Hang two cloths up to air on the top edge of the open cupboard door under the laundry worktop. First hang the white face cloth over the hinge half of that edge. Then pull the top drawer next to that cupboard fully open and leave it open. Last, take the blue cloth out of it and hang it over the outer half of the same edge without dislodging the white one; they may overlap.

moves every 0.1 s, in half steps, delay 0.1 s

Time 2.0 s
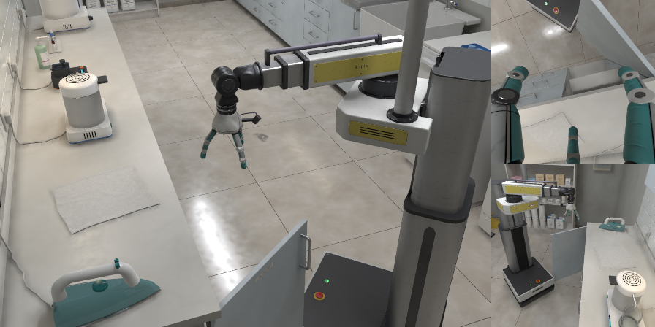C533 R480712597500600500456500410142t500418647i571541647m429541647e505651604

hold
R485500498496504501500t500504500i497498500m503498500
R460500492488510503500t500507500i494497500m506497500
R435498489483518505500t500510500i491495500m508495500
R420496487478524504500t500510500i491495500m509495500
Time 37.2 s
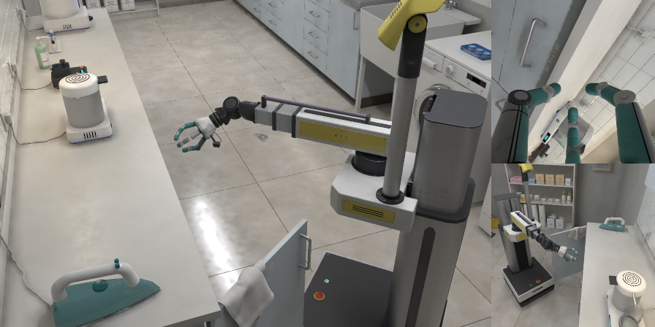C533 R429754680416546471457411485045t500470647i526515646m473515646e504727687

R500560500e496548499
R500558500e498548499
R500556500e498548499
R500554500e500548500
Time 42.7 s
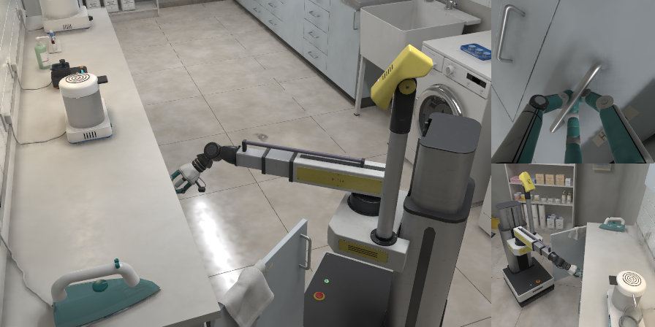C533 R413803673423558473445418481000t500493646i505503645m495503646e485767681

R559498519
R573498523
R583498529500498500500
R592498532498496499500
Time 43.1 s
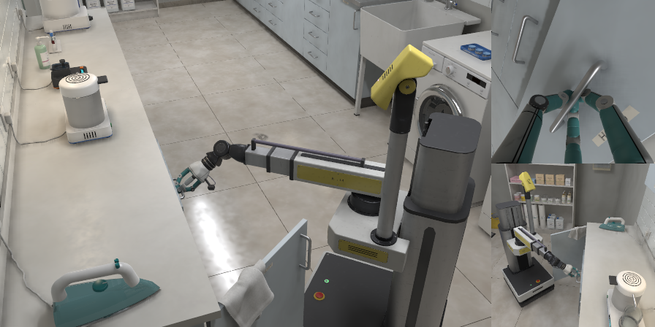C533 R426803677423558473445418481000t500493646i505503645m495503645e497767684

R596498533496494499500
R599498535496494499500
R599498535496494499500
R601498534495494497500
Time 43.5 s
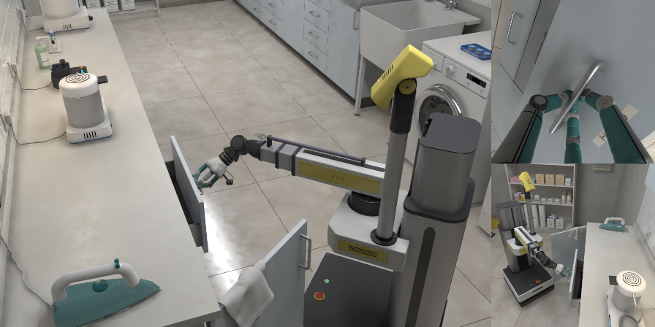C533 R444803684425558468445418481000t500493646i505503645m495503645e513767690

R601500534495494497500
R599500537498494499500
R599498535498494499500
R599498535496494499500
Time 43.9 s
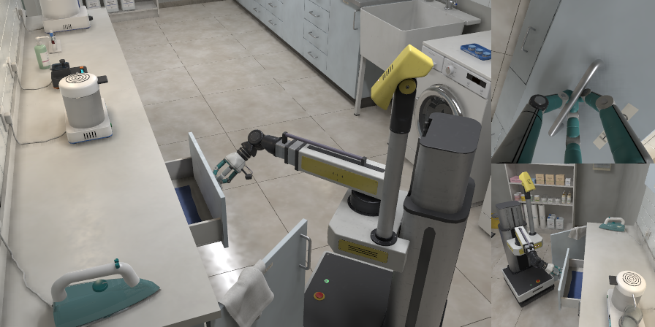C533 R463803690427558464445419481000t500493646i505503645m495502645e529767697

R599498537495492497500m529484474
R599498537495492497500
R599500537495494497500t500525483
R597500535497494497500
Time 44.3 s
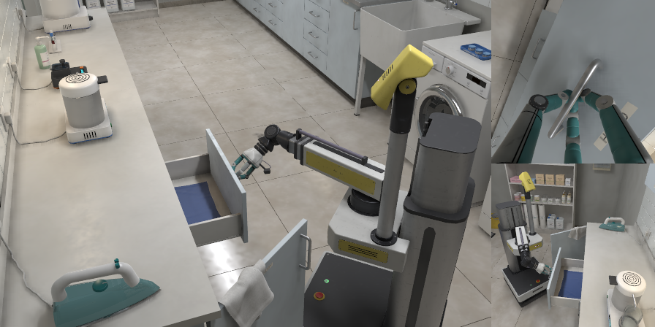C533 R483803697430558459444419481000t500493646i505503645m495502645e544767703

R593498534498494499500
R586498532498494499500
R579498530498496499500
R567500525498496499500
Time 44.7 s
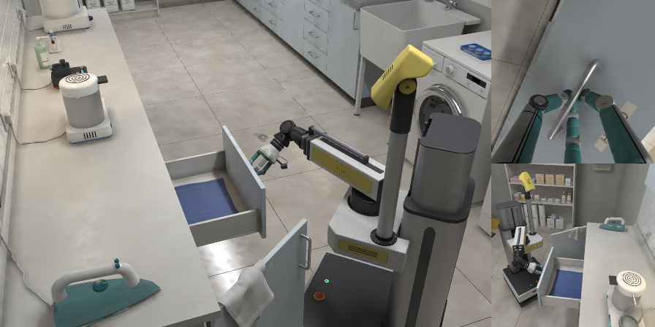C533 R499803702431558456444419481000t500492646i505502645m495502645e556767709

R558500521
R545500519
R535500515
R522500511
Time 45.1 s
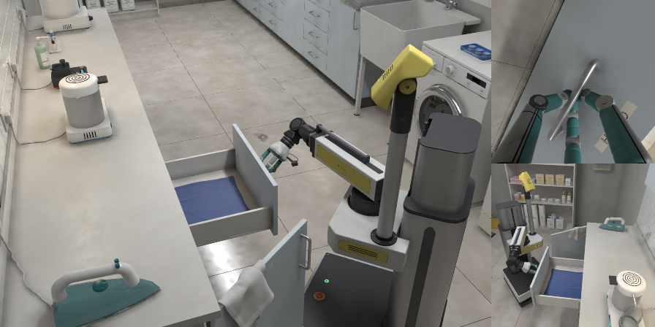C533 R509803706432558455444419481000t500492646i505502645m495502645e563767711

R512498507
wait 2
R510500506
R514500506
hold
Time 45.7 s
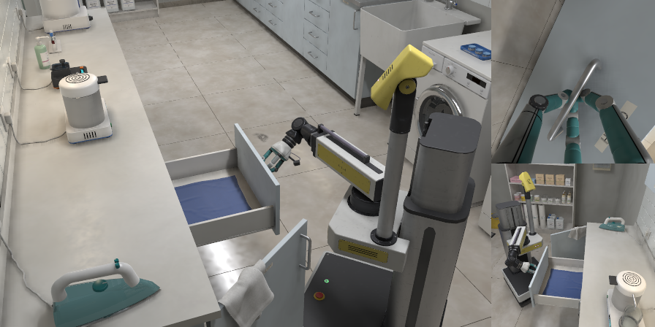C533 R510803706432558455444419481000t500493646i505503645m495502645e564767711

hold
Ri472483475m528484475
Rt500515489i481489484m519490484
R512498507t500496497i501500496m499501496
Rt500485500i516508501m485510501
Rt500482501i519509502m483510502
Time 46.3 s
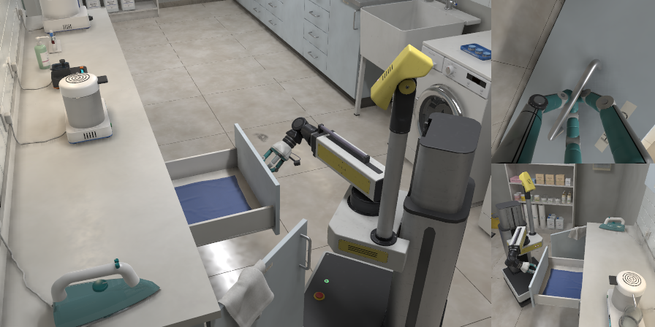C533 R510803706432557455444419481002t500489645i506506645m493504644e565767712

Rt500483502i519507502m484508502
R502502501t500493501i514504500m489505501
Rt500499500i509502499m497502500
R500500500i501500500
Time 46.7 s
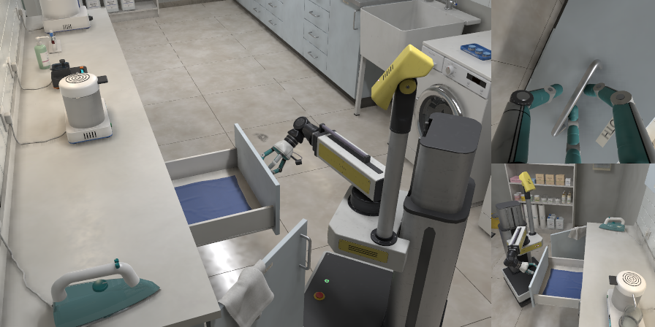C533 R511803707432558455444419481041t500472647i526515646m476514647e565767712

R507494504499498504500i496498500m502499500
R515486510496498507500
R525480516494498510500i496498500
R529476521495500512500
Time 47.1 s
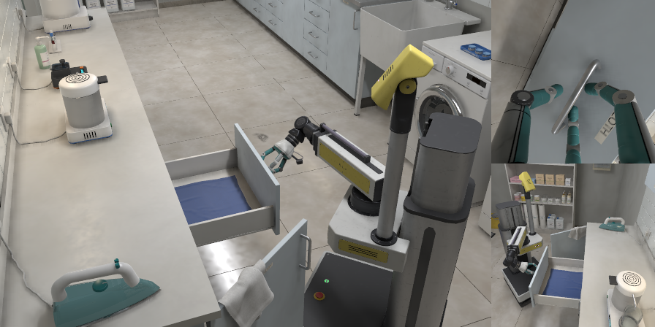C533 R513801708431555453447417482038t500474646i524513646m477514647e568767715

R531476521495500512500
R523480516495498512500
R513488509
hold
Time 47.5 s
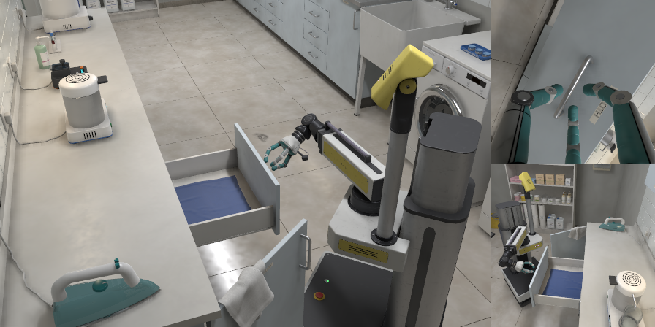C533 R519797712427548451454413484036t500474646i523513646m477513647e573767719

hold
R500500500
hold
R500496500
R500490500e502490499
R500480500e502480499
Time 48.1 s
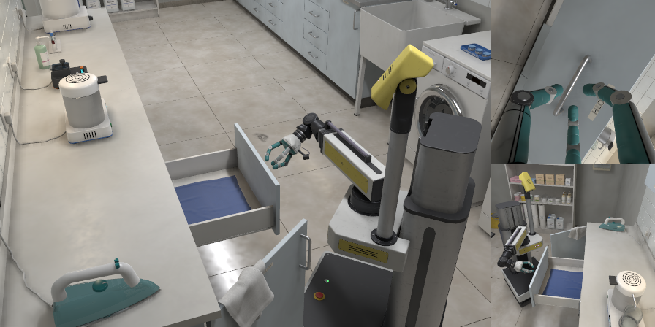C533 R519796712427547450454412484036t500474646i523513646m477513647e573767719

R500468500e502468499
R500456500e502458499
R500448500e502452499
R500440500e502452501
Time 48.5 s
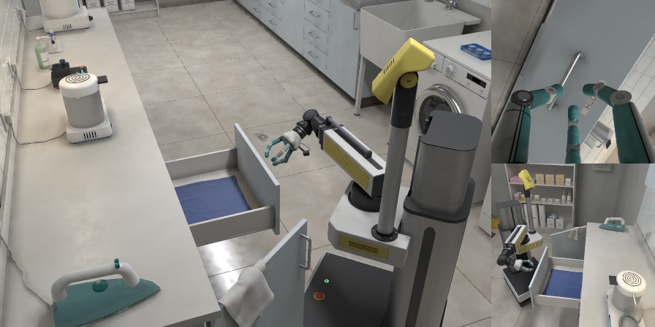C533 R519789712427547450454412484036t500474646i523513646m477513647e573759719

R500440500e502452501
R500442500e502452499
R500446500e502452499
R500446500e502452499
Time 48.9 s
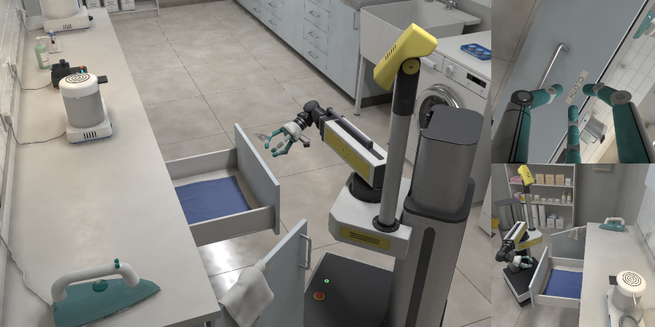C533 R519778712426545450456412485036t500474646i523513646m477513647e574749719

R500446500e502452499
R500446500e502452499
R500448500e502452499
R500446500e502452499
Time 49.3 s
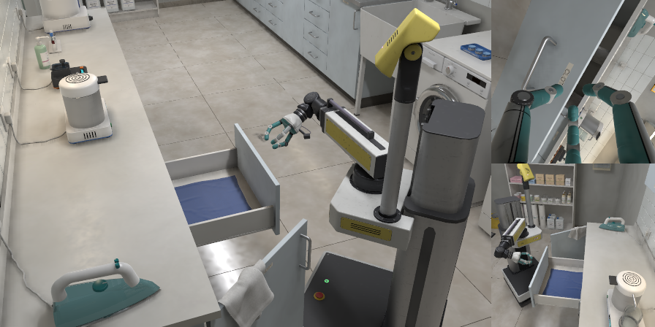C533 R519768712426546450455412485036t500474646i523513646m477513647e574739719

R500446500e502452499
R500444500e502452499
R500446500e502452499
R500446500e500452500
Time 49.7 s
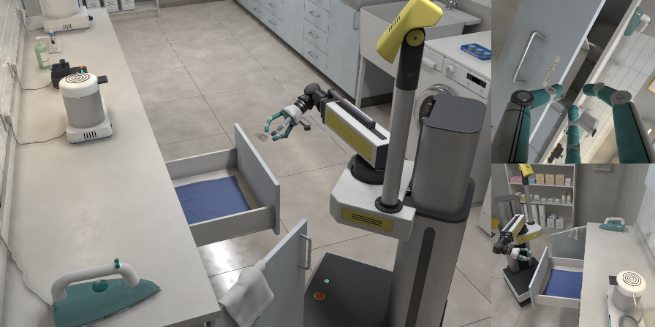C533 R519758712426545450456412485036t500474646i523513646m477513647e574729719

R500448500e500452500
R500446500e502452499
R500448500e500452500
R500454500e499452498
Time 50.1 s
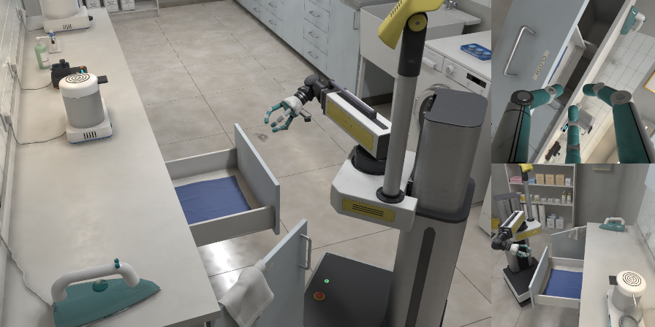C533 R519748712426546450455412485036t500474646i523513646m477513647e574719719

R500464500e497458497
R500478500e499474498
hold
hold
